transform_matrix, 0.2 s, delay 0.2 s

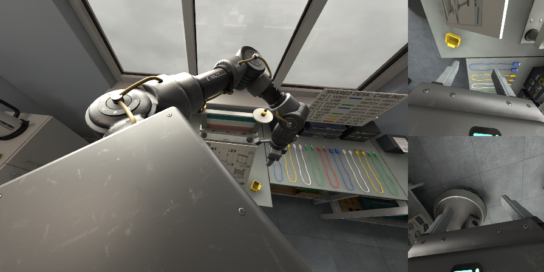R 59 -402 654, 0 0 -100, -71 -71 1, 110. L 533 105 972, 7 -10 -99, 84 54 1, 75. Base. Head 55 57. Camera 91 58 1609, 32 45 -83, 82 -58 0
right matrix: 0.707 -0.707 -0.005 0.059 -0.707 -0.707 -0.003 -0.402 -0.001 0.005 -1.000 0.654; gripper: 0.110
left matrix: -0.536 0.841 0.070 0.533 0.835 0.541 -0.097 0.105 -0.120 0.006 -0.993 0.972; gripper: 0.075
base: 0.000 0.000 0.000
head: 0.958 0.988

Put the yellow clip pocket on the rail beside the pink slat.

right matrix: 0.707 -0.707 -0.004 0.059 -0.707 -0.707 -0.003 -0.402 -0.001 0.005 -1.000 0.654
left matrix: -0.454 0.888 0.075 0.468 0.877 0.460 -0.141 0.069 -0.160 0.001 -0.987 0.897
